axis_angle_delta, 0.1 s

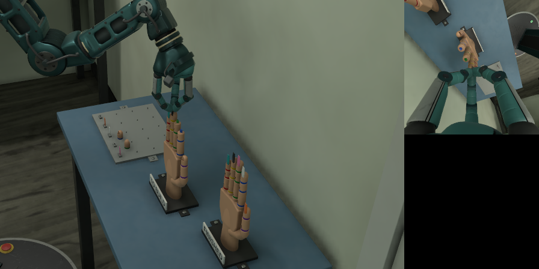R 544 68 271, 1 1 -100, -94 34 -1, 0, tips 0 -5 151, 7 4 151, -5 3 151. Base. Camera 905 -1133 1088, -19 79 -58, 96 27 5

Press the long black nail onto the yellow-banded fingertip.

position: 0.0 0.0 -0.2; gripper: 6.1; thumb: 0.0 3.9 -3.5; index: -4.4 -2.5 -5.5; middle: 4.1 -2.4 -5.4
base: 0.0 0.0 0.0
